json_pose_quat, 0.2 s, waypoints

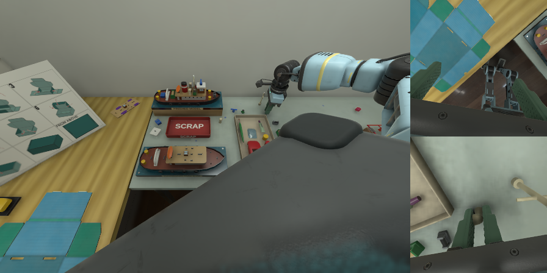R 437 -592 19, 0 0 -100, 73 -68 0, 14. L 399 297 402, 0 0 -100, 0 -100 0, 110. Base. Head -32 54. Camera 169 -39 517, 49 -31 -81, -54 -84 0
{"right": {"position": [0.437, -0.592, 0.019], "rotation": [0.001, -0.917, -0.399, 0.001], "gripper": 0.014}, "left": {"position": [0.399, 0.297, 0.402], "rotation": [0.001, 1.000, 0.000, 0.001], "gripper": 0.110}, "base": [0.000, 0.000, 0.000], "head": [-0.566, 0.950]}

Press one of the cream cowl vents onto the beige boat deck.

{"right": {"gripper": 0.009}}
